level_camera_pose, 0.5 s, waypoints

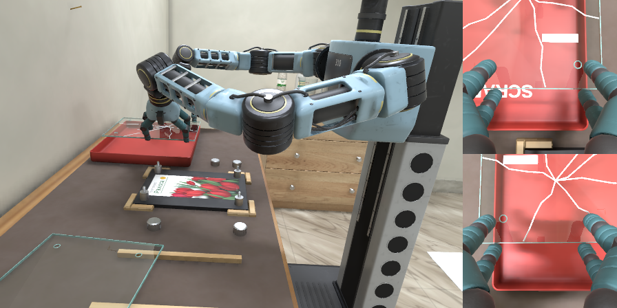R -162 272 1058, 2 82 -57, -100 1 -1, 89, tips 18 -53 131, 19 53 131, -19 53 131, -19 -53 131. L -161 272 866, 1 82 57, 100 -1 1, 89, tips 19 53 131, 19 -53 131, -19 -53 131, -19 54 132. Base. Camera 1118, 2 35 94, 100 -7 0
R460568514502582443400501499089t500500500i500500500m500500500r500500500 L460568467501582557600499501089t500500500i500500500m500500500r500500500 B500500500

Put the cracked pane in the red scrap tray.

R458573513510580441401511499090m500501500r500501501 L458573470509580559599489500089m500502501r500496501
